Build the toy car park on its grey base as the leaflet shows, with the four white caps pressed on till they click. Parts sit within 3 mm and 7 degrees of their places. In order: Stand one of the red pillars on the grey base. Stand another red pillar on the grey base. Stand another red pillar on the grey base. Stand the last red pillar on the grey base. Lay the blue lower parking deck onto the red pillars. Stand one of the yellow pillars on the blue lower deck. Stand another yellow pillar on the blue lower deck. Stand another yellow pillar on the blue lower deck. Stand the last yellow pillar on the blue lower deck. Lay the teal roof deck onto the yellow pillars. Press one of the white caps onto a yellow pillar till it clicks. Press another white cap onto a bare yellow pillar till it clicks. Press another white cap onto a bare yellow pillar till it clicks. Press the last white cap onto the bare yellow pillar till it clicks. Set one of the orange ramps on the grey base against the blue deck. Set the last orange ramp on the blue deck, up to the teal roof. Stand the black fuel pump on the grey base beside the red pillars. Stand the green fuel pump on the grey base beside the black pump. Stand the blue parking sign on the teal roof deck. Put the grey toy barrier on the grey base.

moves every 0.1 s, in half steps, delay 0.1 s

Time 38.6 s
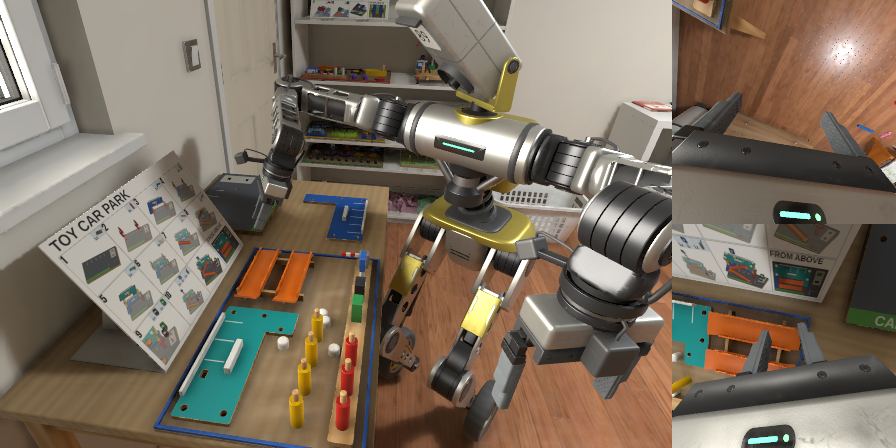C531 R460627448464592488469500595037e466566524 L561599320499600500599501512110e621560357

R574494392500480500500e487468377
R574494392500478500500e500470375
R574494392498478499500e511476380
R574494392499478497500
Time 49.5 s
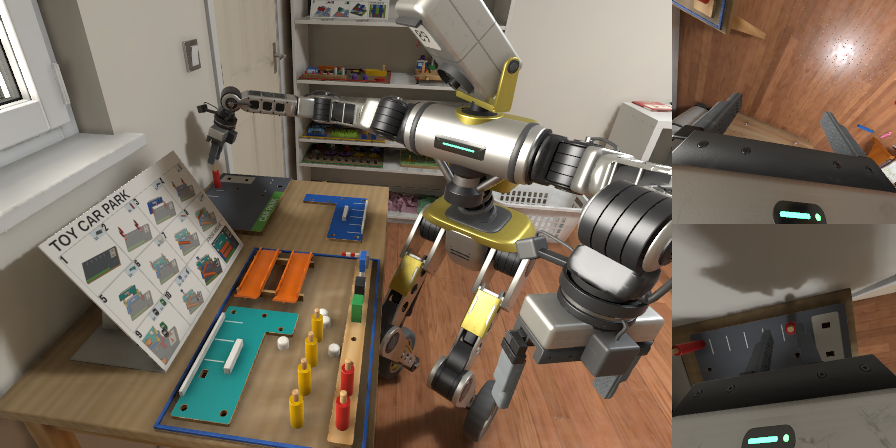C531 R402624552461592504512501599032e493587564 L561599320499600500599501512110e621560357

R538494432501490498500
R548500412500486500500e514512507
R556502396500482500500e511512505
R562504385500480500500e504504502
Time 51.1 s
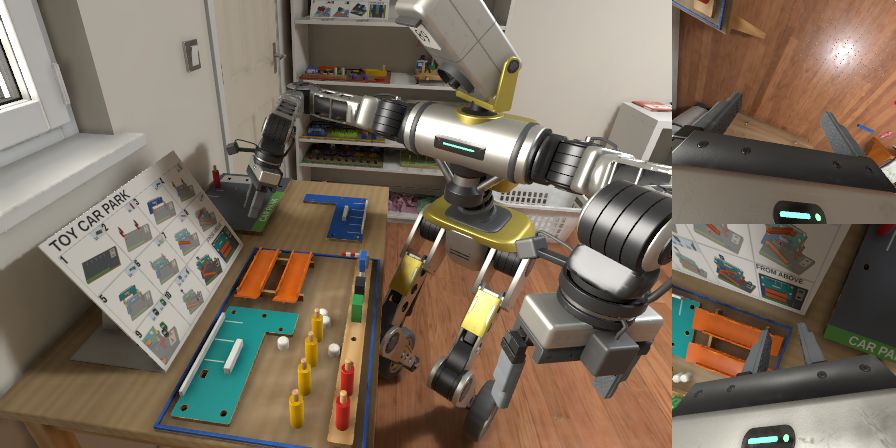C531 R451626460466592484456500590037e470570538 L561599320500600500599500512110e621560357

R569506380498476499500e465454378
R569504380498476499500
R568502382500478500500
R567504379500478500500
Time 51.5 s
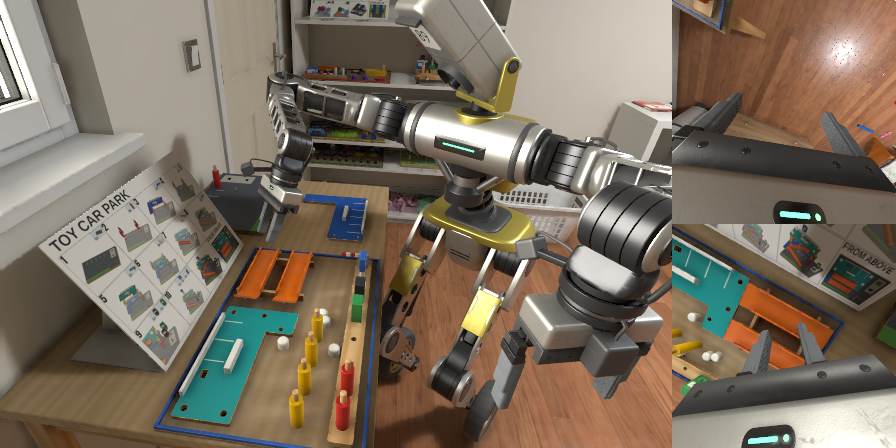C531 R467627431469592478441499580037e464562511 L561599320499600500599501512110e621560357

R567504379498478499500e508484377
R568504382498476499500e520488378
R568502382500476500500
R569504380500478500500
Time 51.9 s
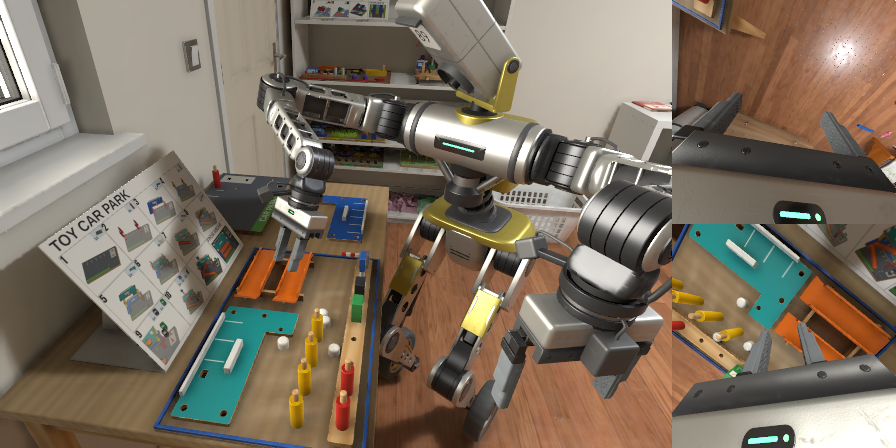C531 R481628405473593473428499569037e467560484 L561599320499600500599501512110e621560357

R569502380498478499500
R568502382498478499500
R565502383498482499500
R562502384497484501500e572518404
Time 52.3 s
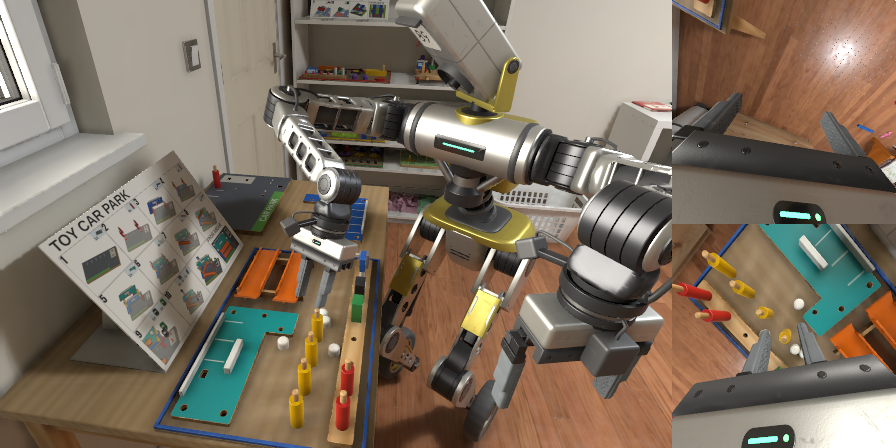C531 R493629383478593470419500559037e478563461 L561599320500600500599501512110e621560357

R555504398499488502500e575516417
R547502414
R532500436
R520500454
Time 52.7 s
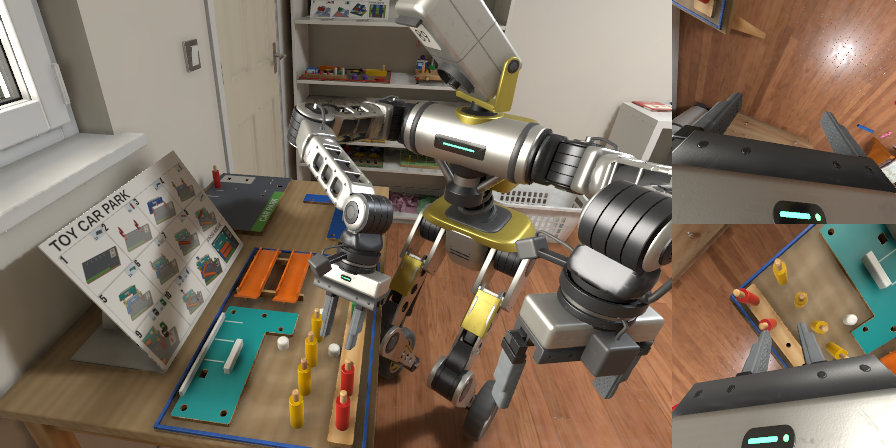C531 R505629362480593469416500554037e493567445 L561599320499600500599501512110e621560357

R508500475
R503498490498498499500
R498498499
hold
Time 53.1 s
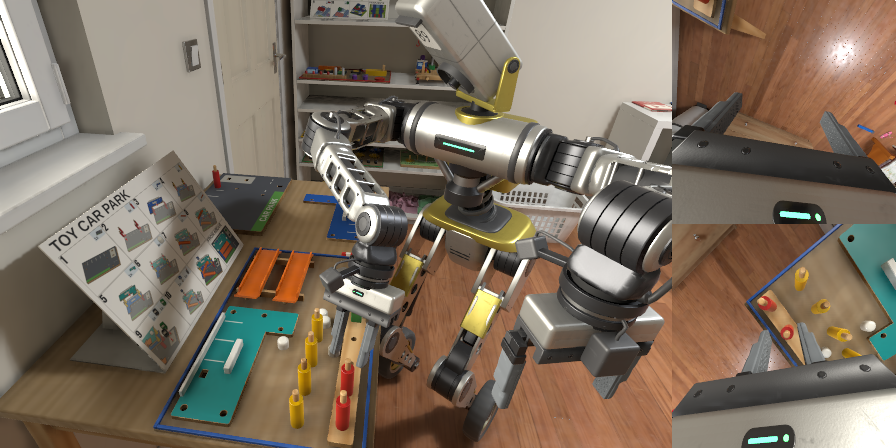C531 R507629357480593468415500553037e495568443 L561599320499600500599501512110e621560357

hold
R497506501
R497516501
R499530502
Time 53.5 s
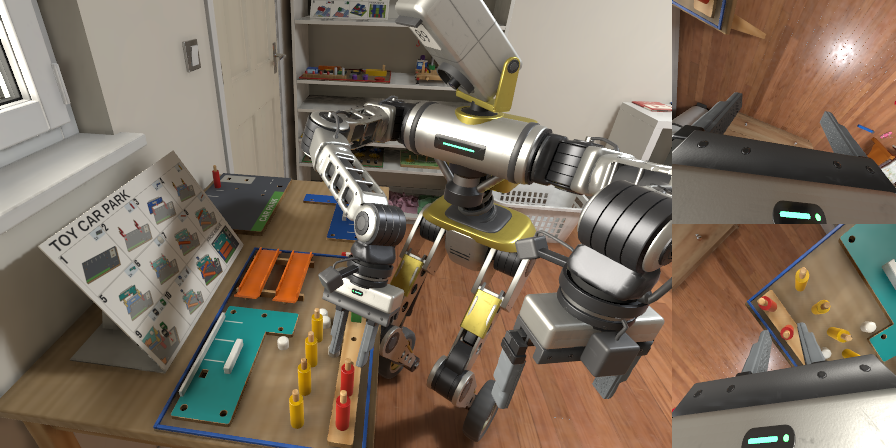C531 R506630358480593468415500553037e495569443 L561599320499600500599501512110e621560357

R500542500
R500546500
R500546500
R500536500
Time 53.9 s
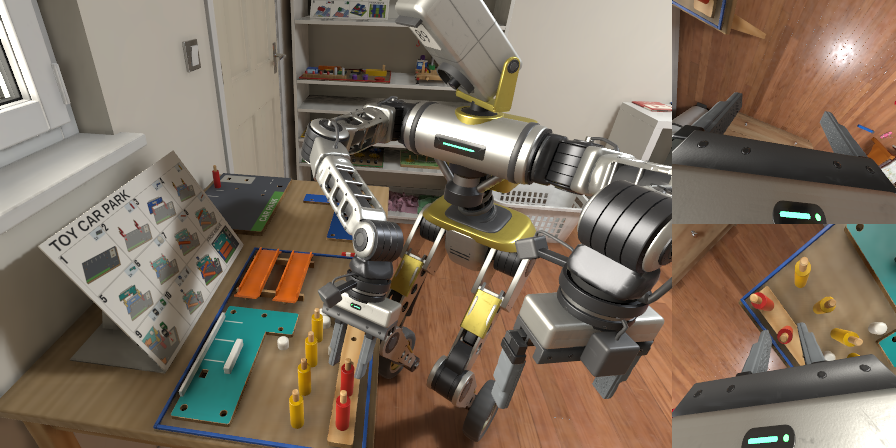C531 R506639358480593468415500553037e495574442 L561599320499600500599501512110e621560357

R500528500
R500514500
hold
R500500500
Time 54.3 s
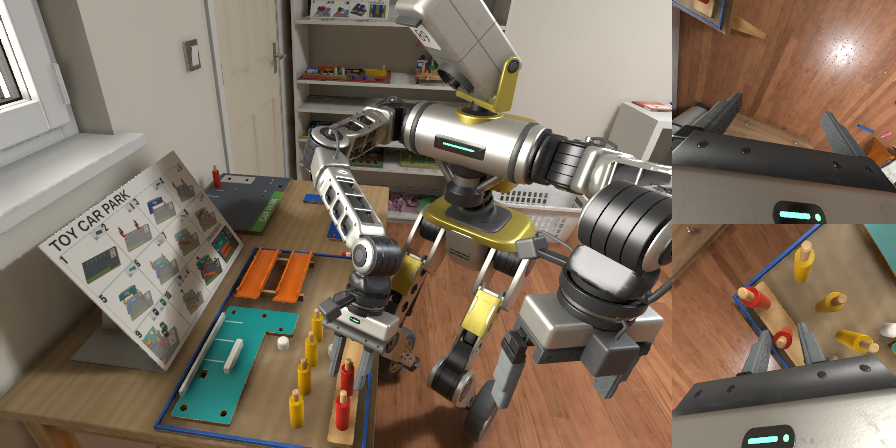C531 R506644358480593468415500553037e496576442 L561599320499600500599501512110e621560357

R500500500500500500462
hold
hold
hold
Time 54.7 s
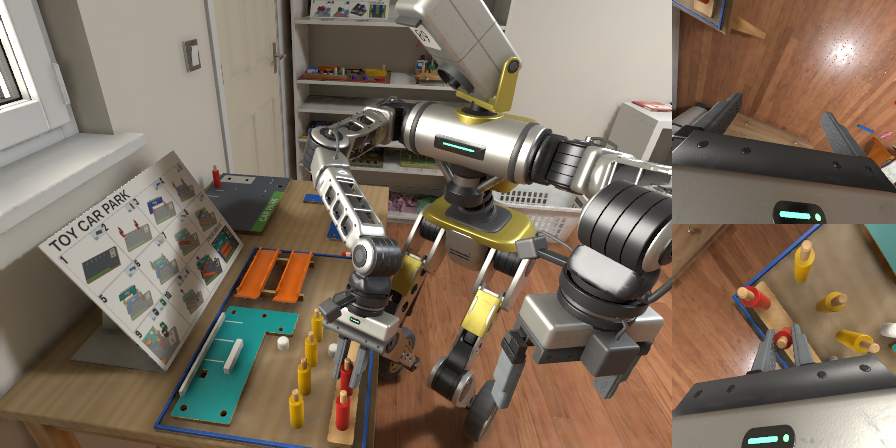C531 R506644358480593468415500553020e496576442 L561599320499600500599501512110e621560357

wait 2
R500484500
R499464502
R496440507
R494428517500502500500
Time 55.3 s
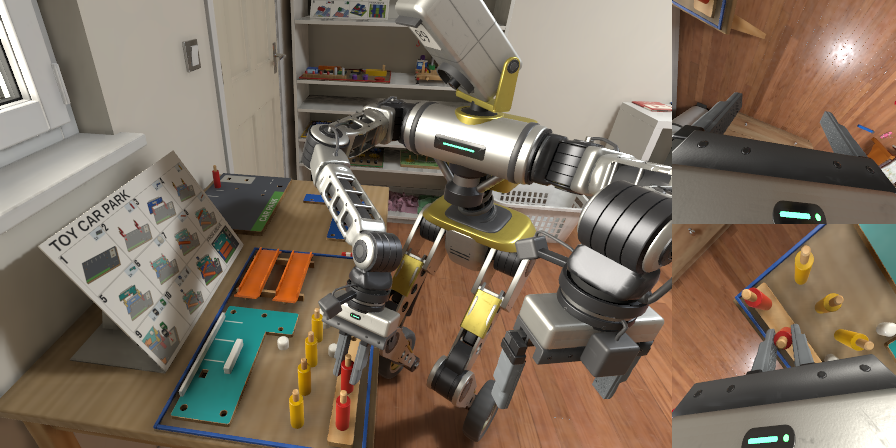C531 R506637358480593468415500553020e494572443 L561599320499600500599501512110e621560357

R490426538500504500500
R487436558500504500500
R479452583500508500500
R473468603502510501500
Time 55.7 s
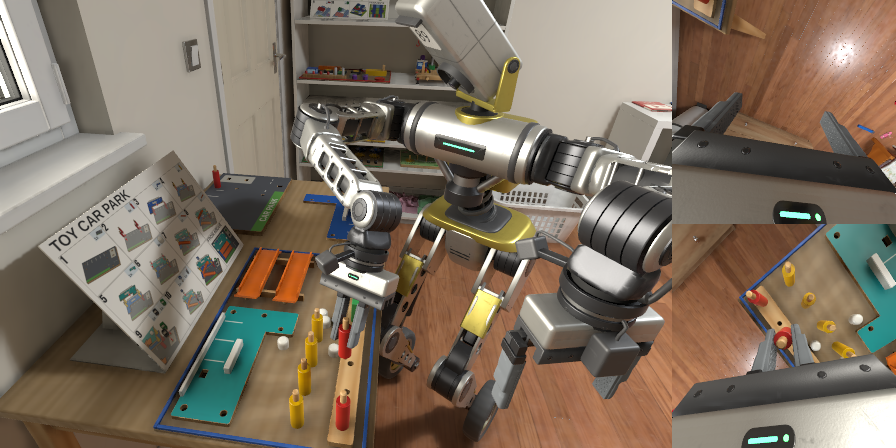C531 R504624367479592468417501555020e485562453 L561599320499600500599501512110e621560357

R470484619502512501500e438462583
R466496626503514499500
R458502629503516499500
R450502627503516499500
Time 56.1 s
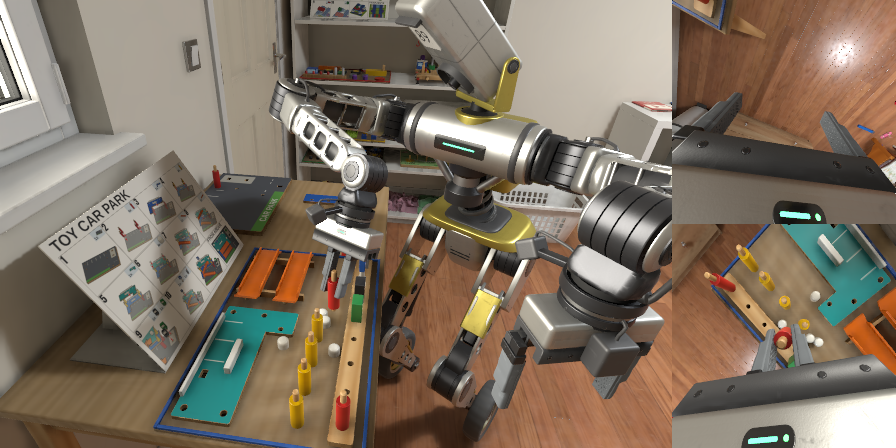C531 R498621393476592470422500563020e473556472 L561599320499600500599501512110e621560357

R443502624500514500500
R434504619500514500500e464502623
R425504615502516501500
R421502610503516499500
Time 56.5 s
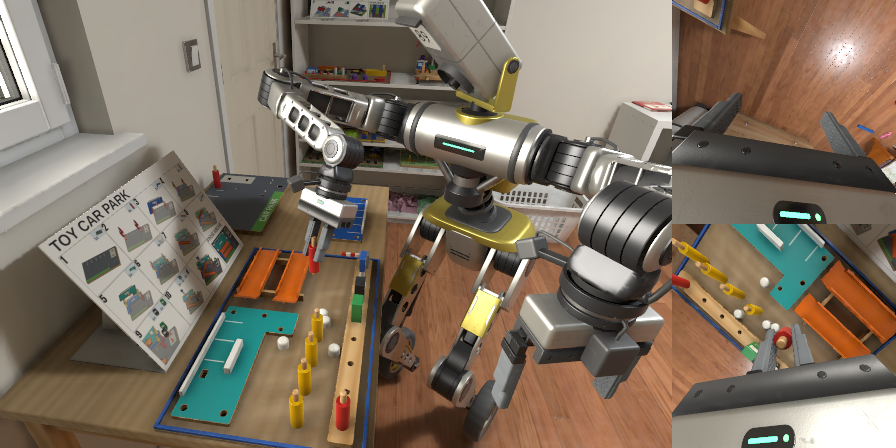C531 R486621419473592472429501571020e465556499 L561599320499600500599501512110e621560357

R415502607503516499500
R411502603502514501500
R406502599502514501500e518538630
R405502596500516500500e530536615
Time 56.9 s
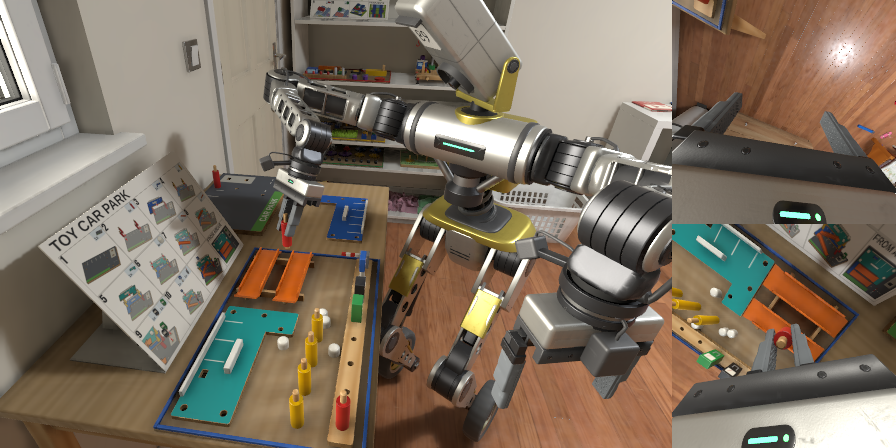C531 R469621441471593476437500578020e467564527 L561599320499600500599501512110e621560357

R403502592500516500500
R401502591502514501500
R397500590502514501500
R397500590501516503500
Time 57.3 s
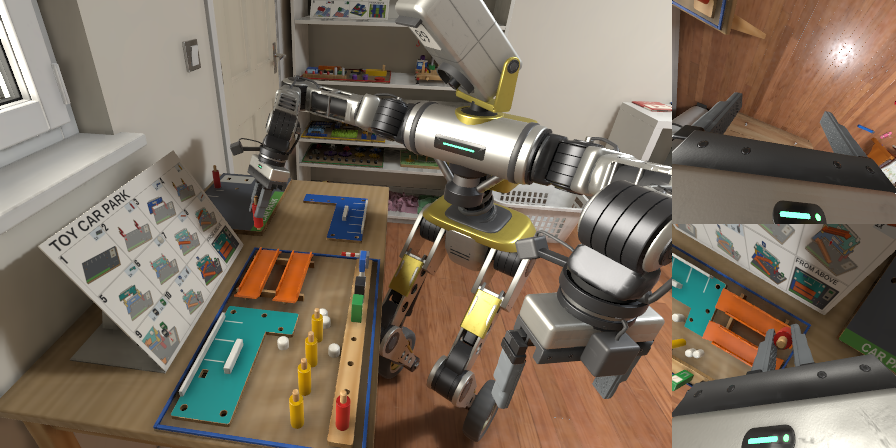C531 R448622462469593479446500584020e475573546 L561599320499600500599501512110e621560357

R400500589501516503500
R400502589500514500500
R401506587500514500500
R405514582501514503500
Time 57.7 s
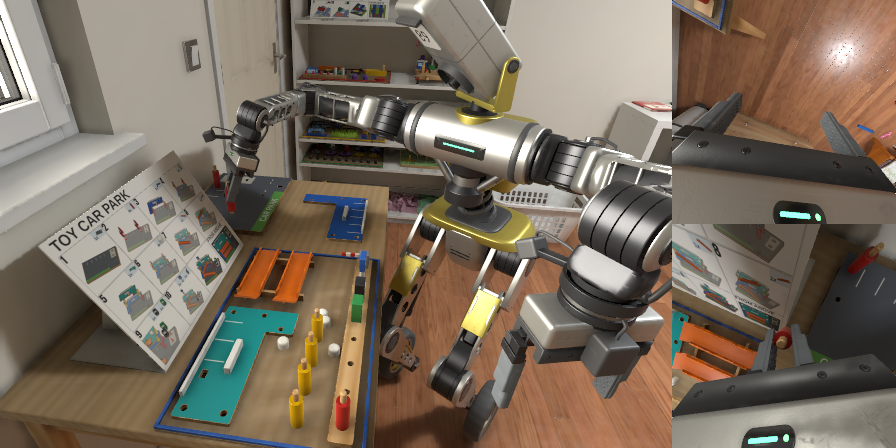C531 R427622481467593483455501589020e481578554 L561599320499600500599501512110e621560357

R418528571501510503500
R431544557500508500500
R451558540
R470564525
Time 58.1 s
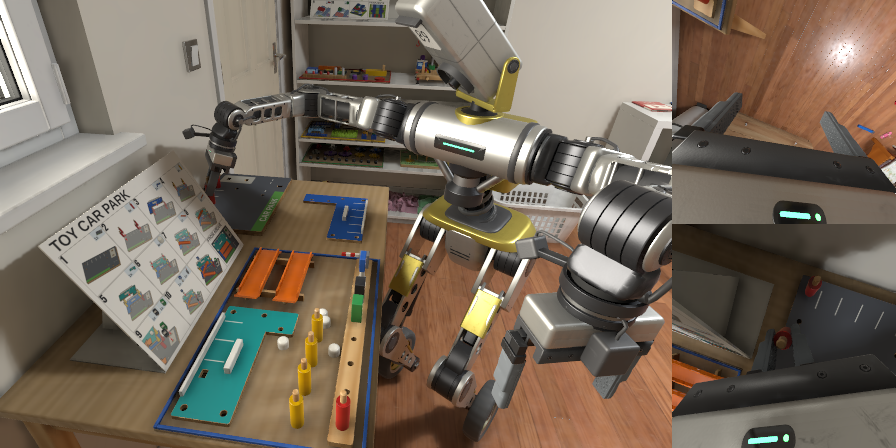C531 R410631497465593485462501593020e481579555 L561599320499600500599501512110e621560357

R485556513501502503500
R494540504
R500520500500500500500
hold
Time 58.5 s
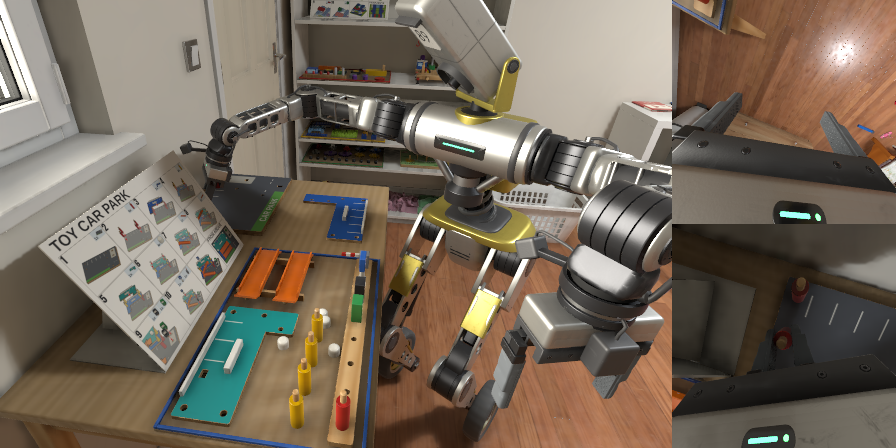C531 R408640499464592486463500593020e481579554 L561599320499600500599501512110e621560357

R501500498
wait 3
R500502500
R502506501
R502510501
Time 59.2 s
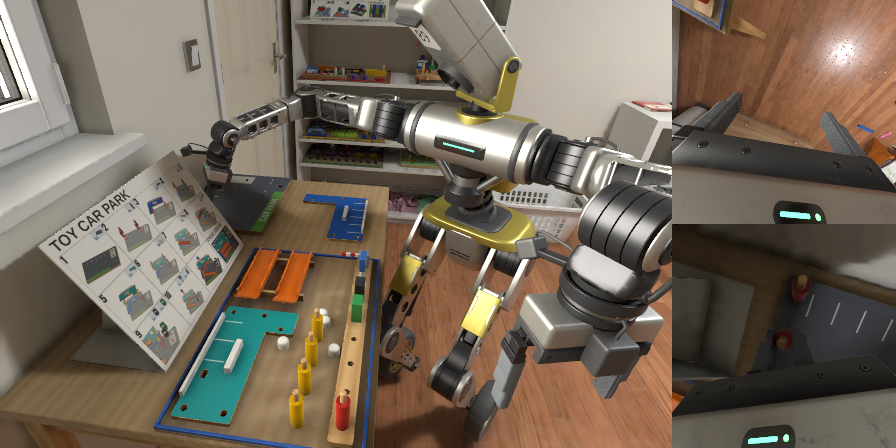C531 R408641499465592486463500593020e481579554 L561599320499600500599501512110e621560357

R502512501
R500512500
R500512500
R500512500
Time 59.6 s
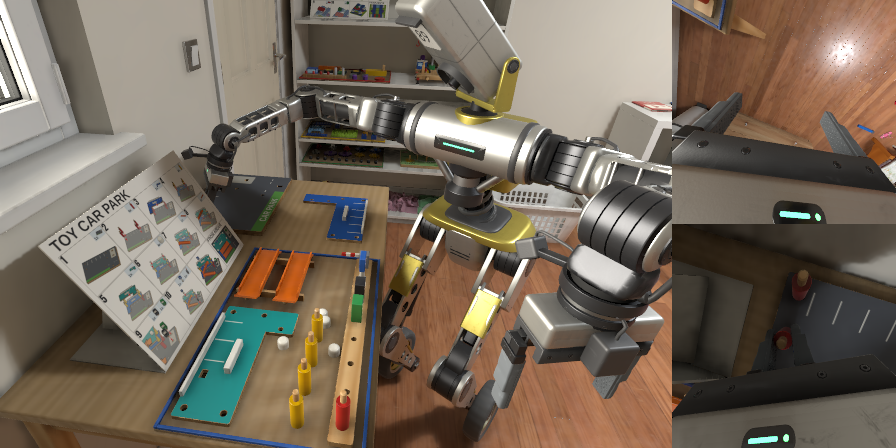C531 R408643499465593486463500593020e481579554 L561599320499600500599501512110e621560357

R500510500
R500508500
hold
hold
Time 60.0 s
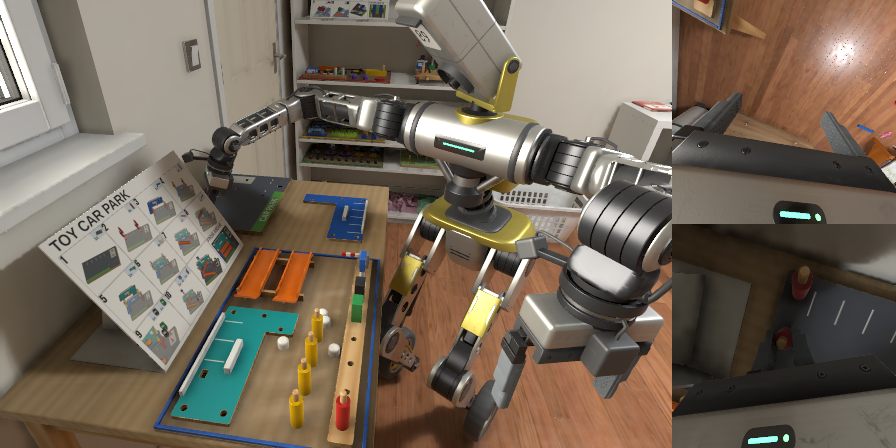C531 R408644499465592486463500593020e480579554 L561599320499600500599501512110e621560357

R500504500500500500512
hold
hold
hold
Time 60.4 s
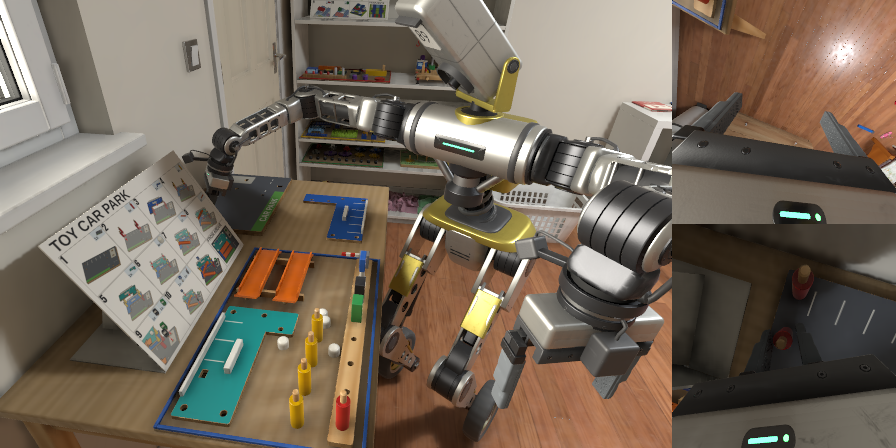C531 R408645499465592486462500593032e480579554 L561599320499600500599501512110e621560357

R500496500
R500480500
R500460500
R502436496
R506418492499498502500
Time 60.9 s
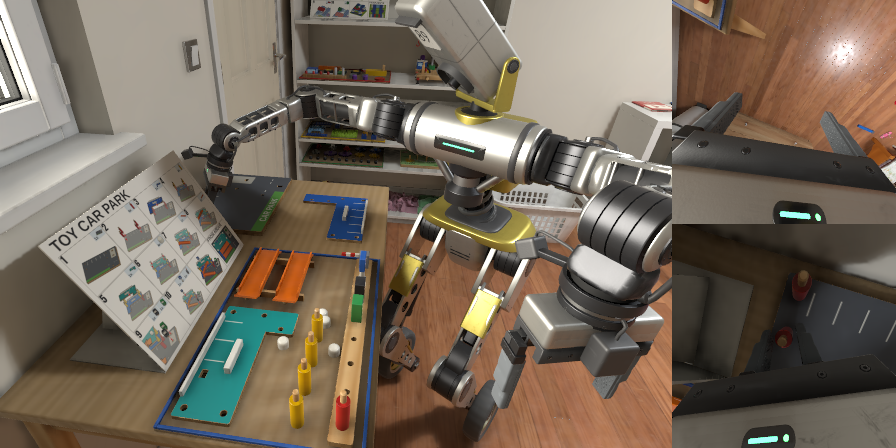C531 R409637498465592486463500593032e481579555 L561599320499600500599501512110e621560357

R518410482499494502500
R528414471499492502500
R538430459499490502500
R549448446499488502500
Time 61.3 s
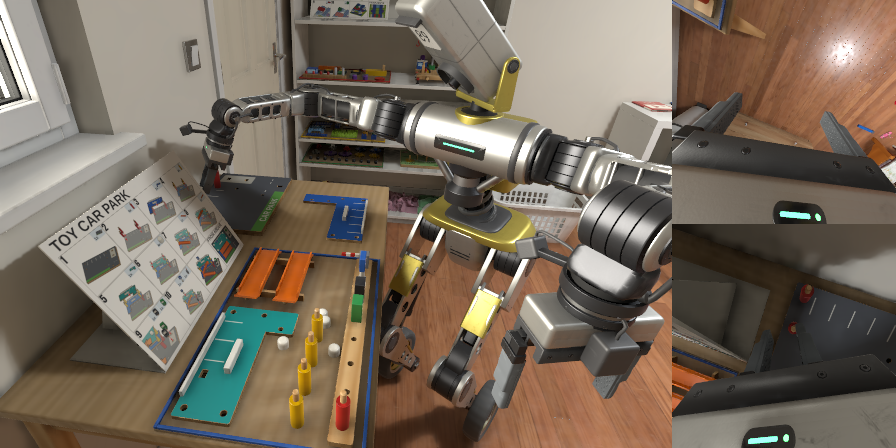C531 R413621494464592483459500591032e482578555 L561599320499600500599501512110e621560357

R562468435498486504500
R571484424497484505500
R582500411497482505500
R587510402496480503500
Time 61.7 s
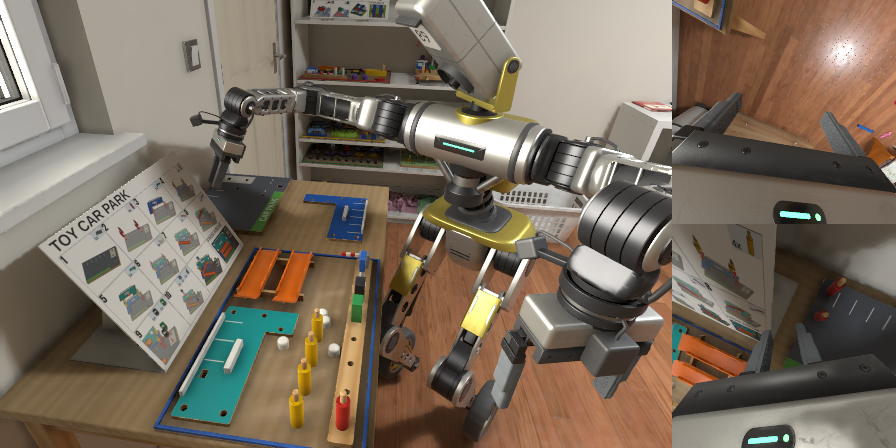C531 R426615479463590478449499586032e480577553 L561599320499600500599501512110e621560357

R587514396496480503500
R585514393496480504505e465476445
R582512389496480504500e461470431
R577512386496480504500e459466417
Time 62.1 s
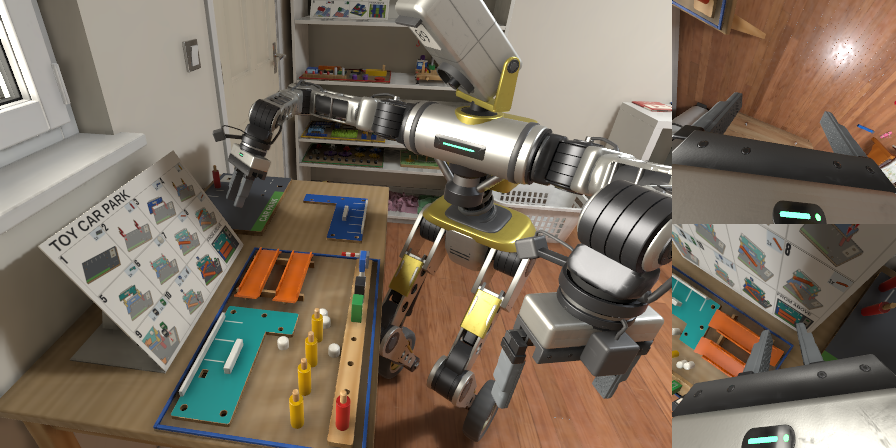C531 R444617456463588471437499578037e472572541 L561599320499600500599501512110e621560357

R573512384496480504500e461470403
R574512383494478504500e468472395
R571512384495478502500
R570512383495480502500
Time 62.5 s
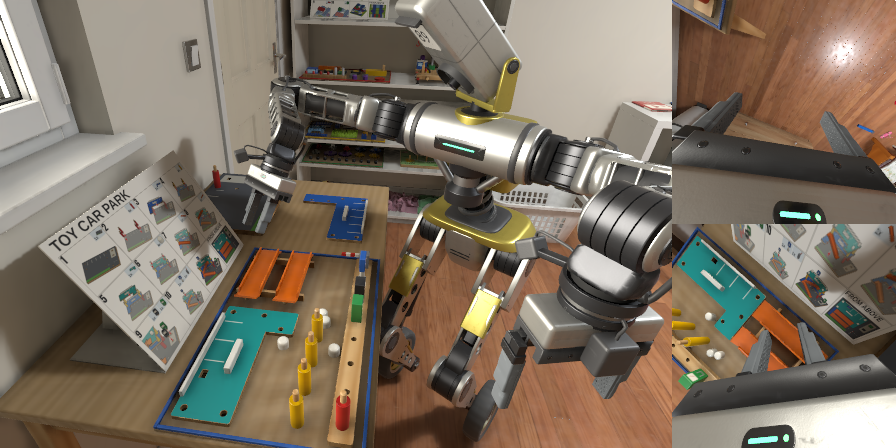C531 R459620431466586463426499567037e464566519 L561599320499600500599501512110e621560357

R569512380494480504500
R569510380494478504500e504492379
R566510381494478504500e514494382
R564510380494480504500e522504384
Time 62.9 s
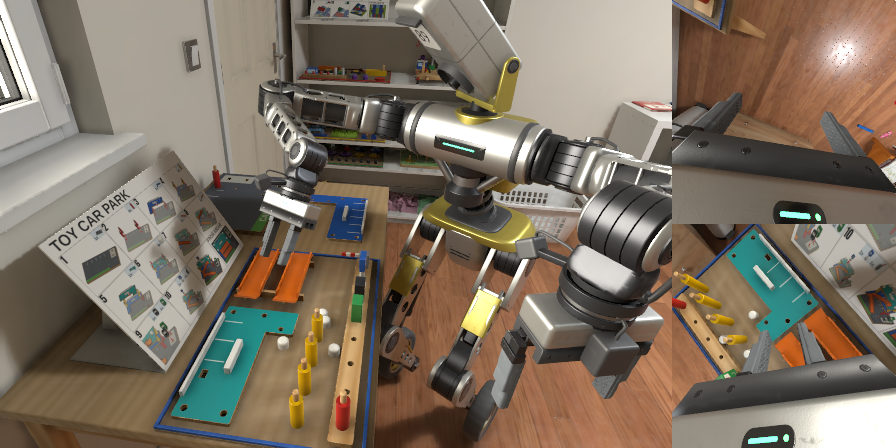C531 R473623405470584455417500555037e464564493 L561599320500600500599500512110e621560357

R563512377494480504500e531508388
R563512377494480504500
R561510378494480504500
R561508378493480501500
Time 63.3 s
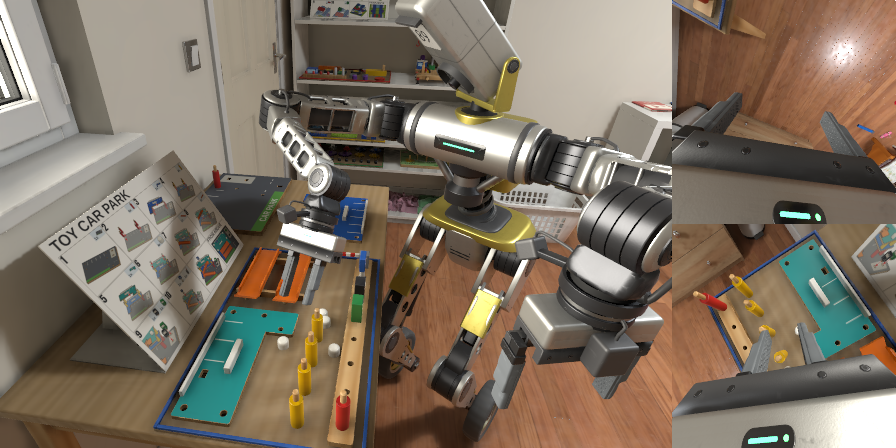C531 R487625379475582448410499543037e472567469 L561599320500600500599500512110e621560357

R560510380493482501500
R557510385495486502500e573518411
R548508399496490503500
R539506417496494503500
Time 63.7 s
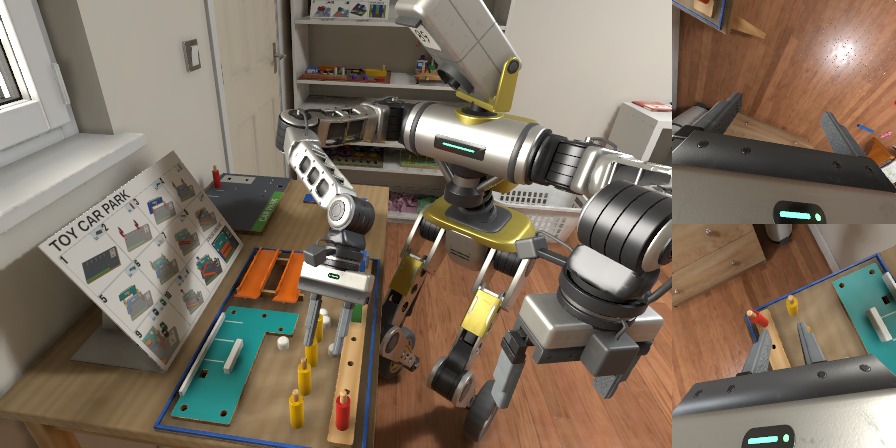C531 R499628354481579442405500532037e486572450 L561599320500600500599500512110e621560357

R525504441
R514502462
R505500480
hold
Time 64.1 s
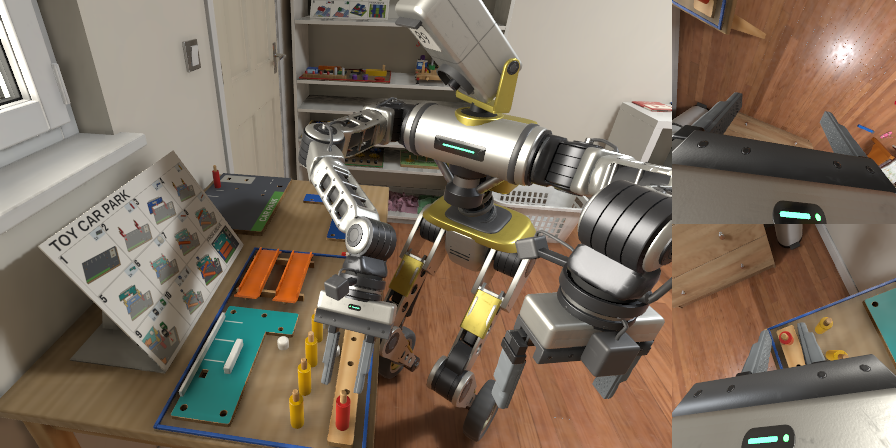C531 R505629342481579441405499530037e495575443 L561599320499600500599501512110e621560357

hold
R496500500
hold
R497510501
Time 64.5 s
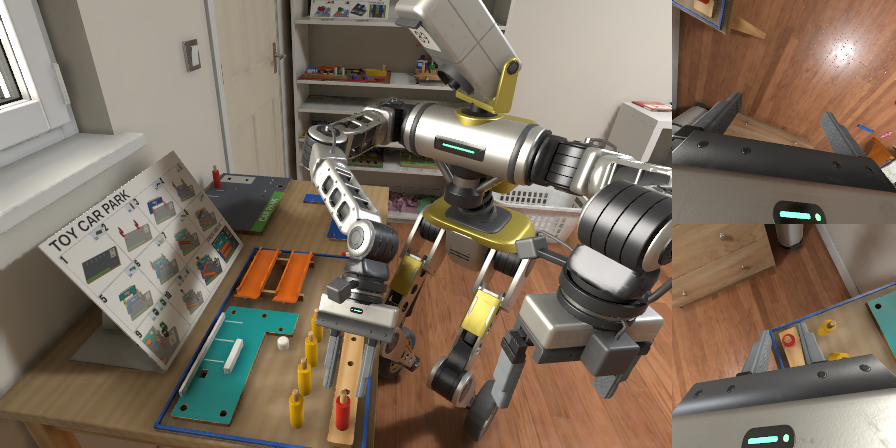C531 R505629342481579441405500530037e495575443 L561599320499600500599501512110e621560357

R497520501
R498534499
R498544499
R500548500
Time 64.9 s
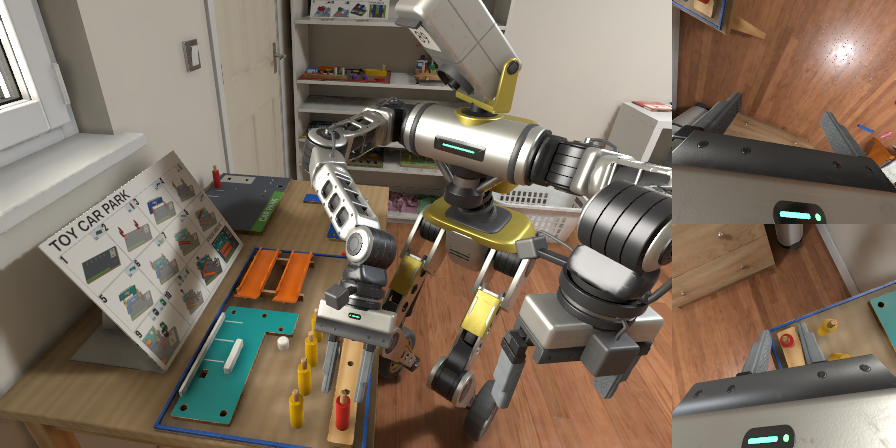C531 R504634342481579441405500530037e495578442 L561599320499600500599501512110e621560357

R502544501501498498500
R500534500
R500524500
R500512500
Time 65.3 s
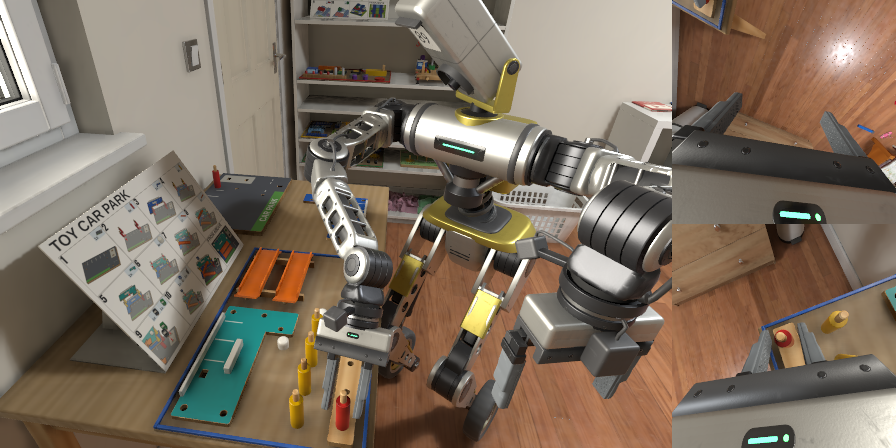C531 R504642342482579441404500529037e496583442 L561599320499600500599501512110e621560357

hold
R500500500
R500500500500500500462
hold
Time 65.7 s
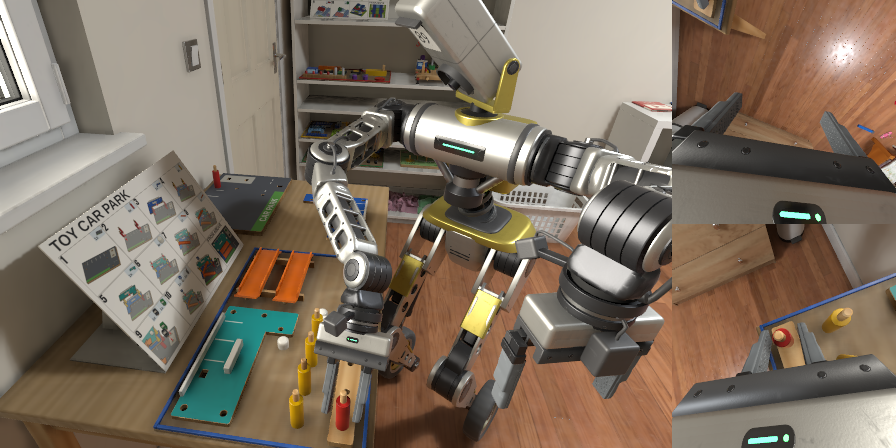C531 R504643342482579441404500529032e496583442 L561599320499600500599501512110e621560357

hold
hold
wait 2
R500484500
R497464501
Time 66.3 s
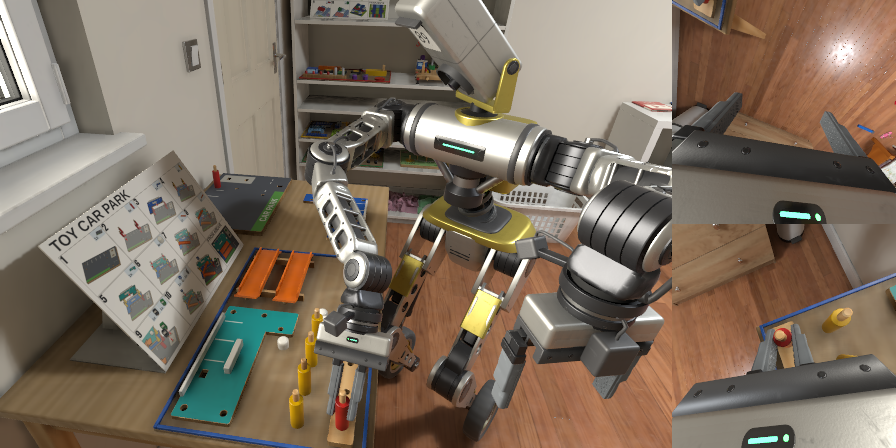C531 R504643342482579441404500529020e496583442 L561599320499600500599501512110e621560357

R495440506
R492426516500502500500
R483424534500504500500
R475432555500506500500
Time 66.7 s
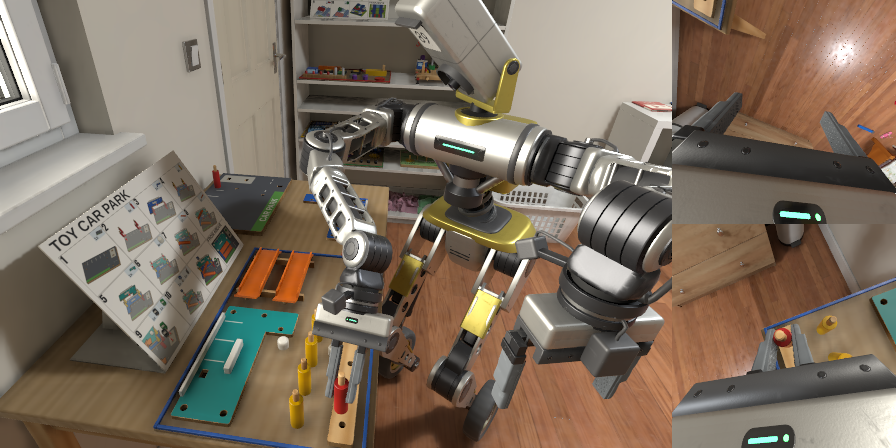C531 R502628346481579441405500530020e491574446 L561599320499600500599501512110e621560357

R463448578500508500500
R456464597501512498500
R449480611501516498500e430466586
R445490620502520501500e436472593
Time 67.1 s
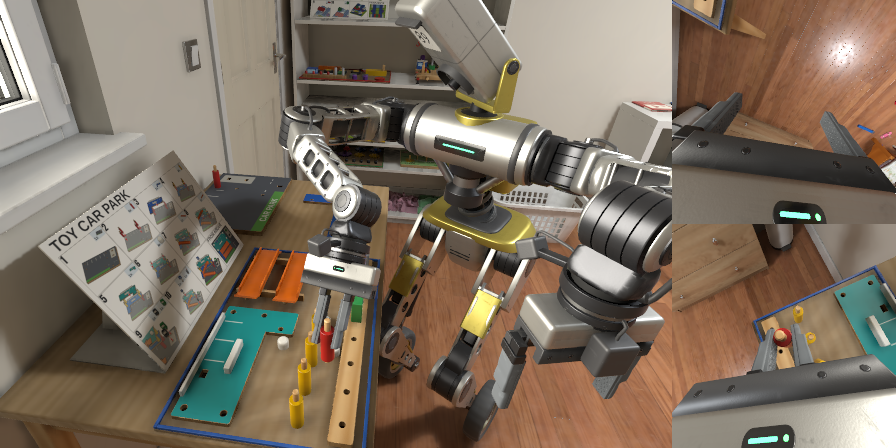C531 R495620362478579442407501537020e477566461 L561599320499600500599501512110e621560357

R442494625502522501500e442482598
R440496624503522499500e452486601
R440498624503522499500e459492605
R443498624502522501500e466498608
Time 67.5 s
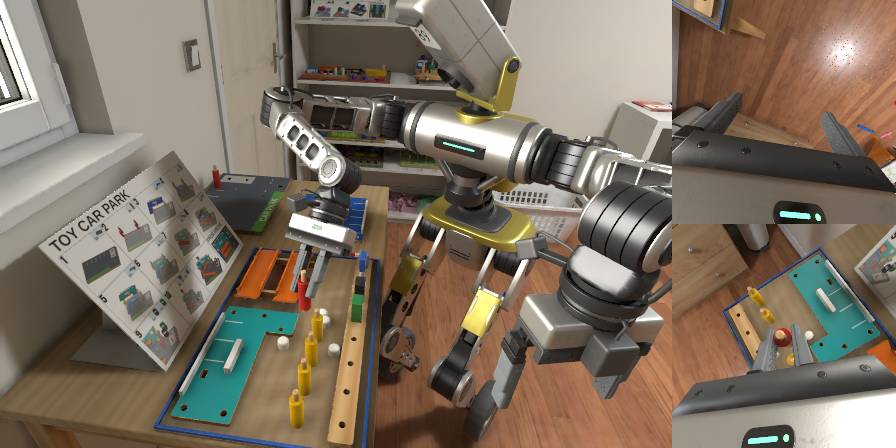C531 R482618392468579447415500552020e466563483 L561599320499600500599501512110e621560357

R442496625500522500500e476498615
R442496625500524500500
R442496625503524499500
R442498625503522499500
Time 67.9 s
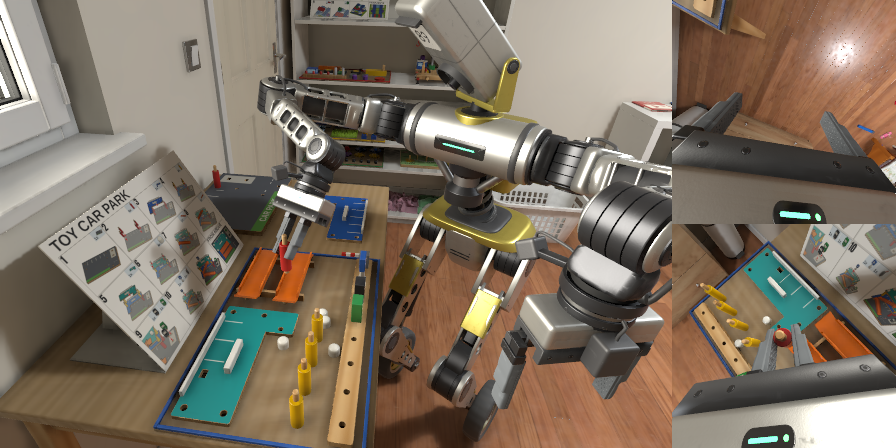C531 R473617415461578452423501564020e463564509 L561599320499600500599501512110e621560357

R442498625502522501500
R444500626502522501500
R444500626501522498500
R442500625501522498500
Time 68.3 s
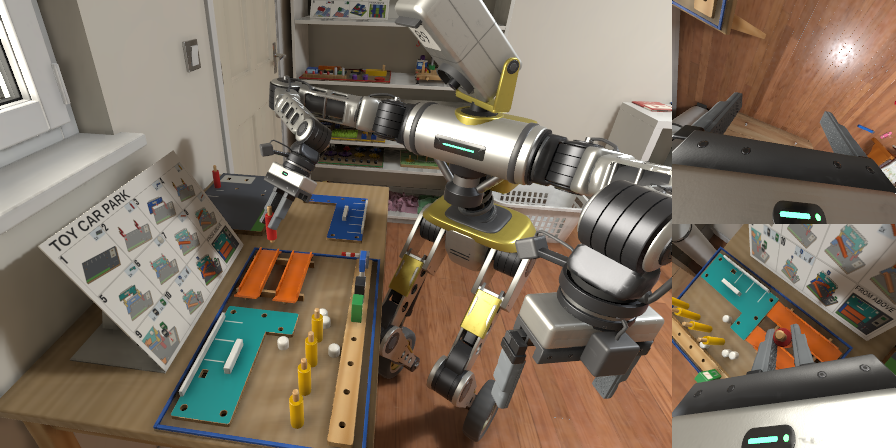C531 R460616445453579460436501576020e470571537 L561599320499600500599501512110e621560357

R442502625502522501500
R445504624502522501500
R444506626500522500500e590554592
R444508626500522500500e593552578
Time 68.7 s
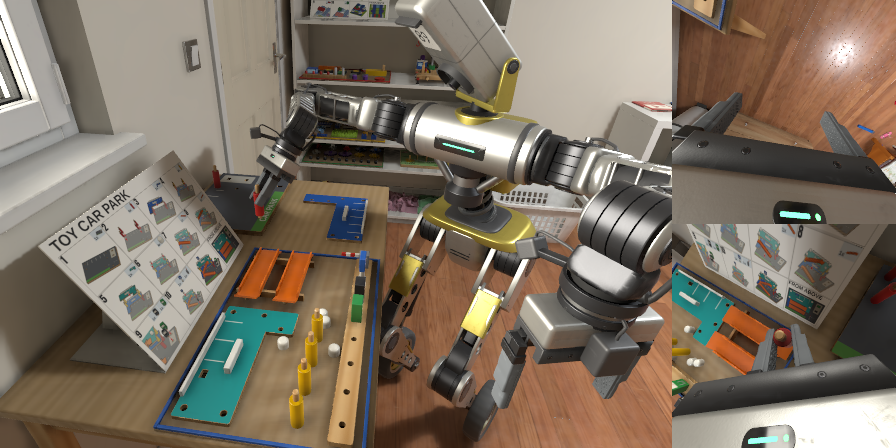C531 R449617472448579468448500586020e488582561 L561599320499600500599501512110e621560357

R445510624500522500500e590550561
R445512624502522501500
R446516623502522501500
R445520624502522501500e567522527
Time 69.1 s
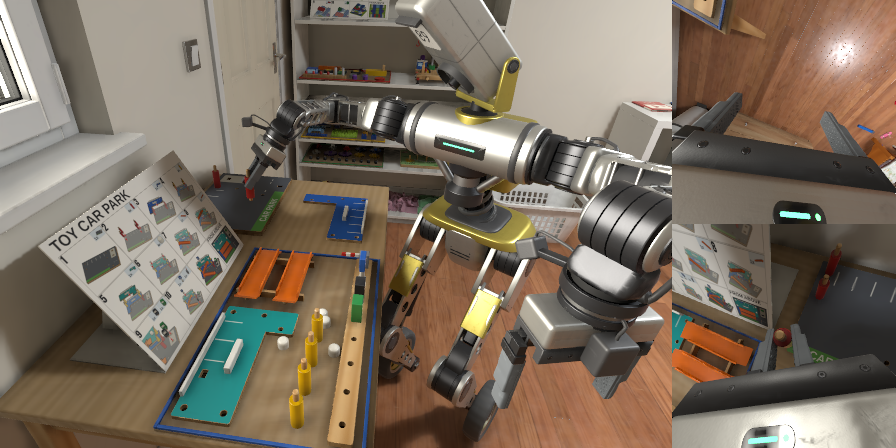C531 R439619495444579476461500592020e506590571 L561599320499600500599501512110e621560357

R446524623500522500500e559522520
R447530621500522500500e550516516
R447534619500522500500e538510510
R450538618500520500500e529512505
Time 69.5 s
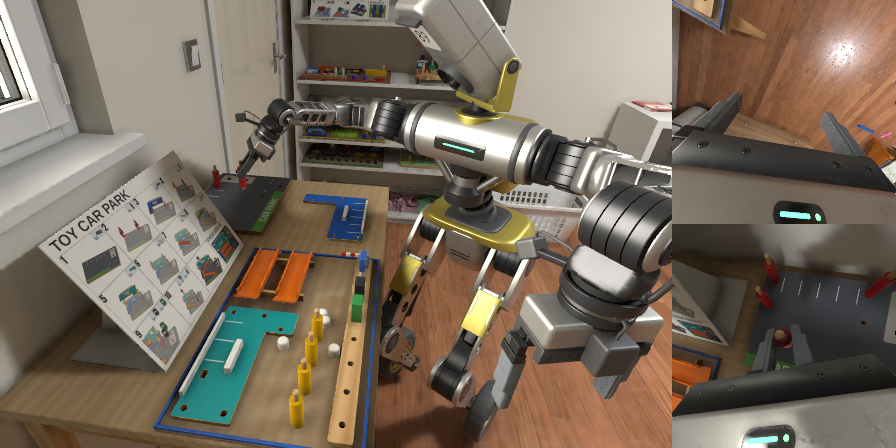C531 R428624522441579485476501597020e517594574 L561599320499600500599501512110e621560357

R452540615502516501500e519510503
R453542608502512501500e506504501
R459538591e498502499
R469534572500504500500e496504498
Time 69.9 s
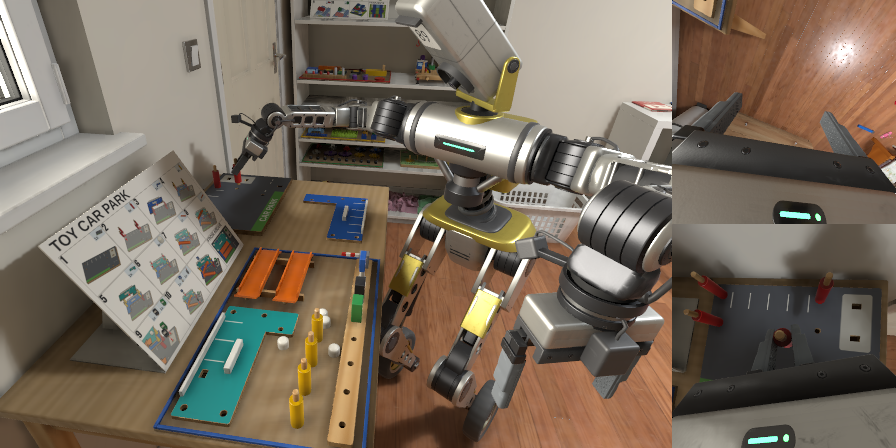C531 R419633546440580491486500599020e519595575 L561599320499600500599501512110e621560357

R480528544e495504497
R488526523e499508497
R496514509
hold
